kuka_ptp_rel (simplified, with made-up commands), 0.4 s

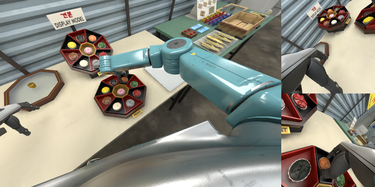R joints 85 3 -103 67 51 -90 119, 566 -59 40, 0 0 -100, 68 -73 0, 26, tips 15 17 125, 15 73 125, 7 45 63. L joints 109 93 -122 127 52 -46 46, 407 391 102, 0 0 -100, -100 5 0, 96, tips 15 12 123, 21 -105 124, 4 -105 125. Torso joints 336. Base. Head -19 57. Camera 124 -22 528, 51 -17 -84, -32 -95 0

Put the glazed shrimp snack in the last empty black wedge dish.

R: PTP_REL {A1 -0.07, A2 -0.03, A3 -0.01, A4 -0.09, A5 -0.04, A6 0.06, A7 -0.01}
R: GRIP(31.2)
R: SET_thumb({thumb_x -0.1, thumb_y -7.7, thumb_z 0.6})
R: SET_index({index_x -0.6, index_y 8.3, index_z 0.6})
L: PTP_REL {A1 0.00, A2 -0.05, A3 -0.01, A4 -0.03, A5 0.00, A6 0.01, A7 0.02}
